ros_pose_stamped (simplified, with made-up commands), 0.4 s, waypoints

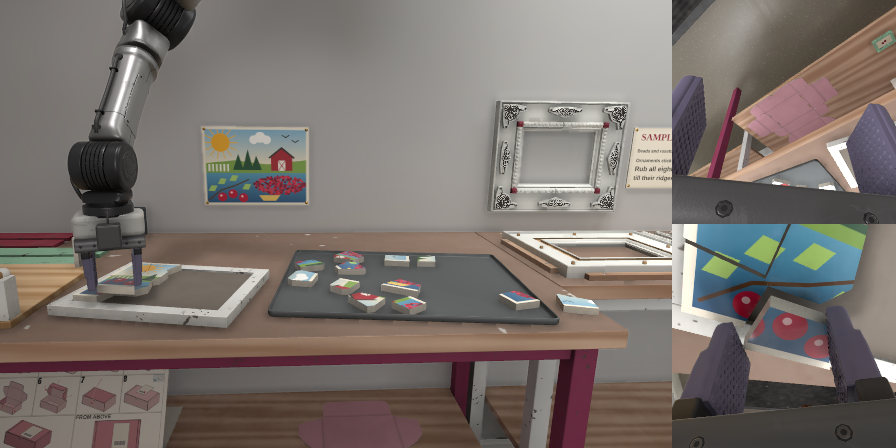R 305 -410 55, 0 0 -100, -93 36 0, 52. L 525 -64 276, 0 0 -100, 0 -100 0, 94. Base. Camera 530 309 292, -68 -70 -21, -71 70 1
right_pose: {position: {x: 0.3052, y: -0.4098, z: 0.0551}, orientation: {x: -0.564, y: 0.826, z: 0.001, w: 0.000}}
right_gripper: {position: 0.0522}
left_pose: {position: {x: 0.5251, y: -0.0639, z: 0.2757}, orientation: {x: -1.000, y: 0.000, z: 0.000, w: 0.000}}
left_gripper: {position: 0.0940}
base: {forward: 0.0000, left: 0.0000, turn_left: 0.000}

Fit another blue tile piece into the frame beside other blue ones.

right_pose: {position: {x: 0.3063, y: -0.4103, z: 0.0519}, orientation: {x: -0.561, y: 0.828, z: 0.001, w: 0.001}}
right_gripper: {position: 0.0505}
left_pose: {position: {x: 0.5250, y: -0.0639, z: 0.2757}, orientation: {x: -1.000, y: 0.000, z: 0.000, w: 0.000}}
base: {forward: 0.0001, left: 0.0000, turn_left: 0.000}
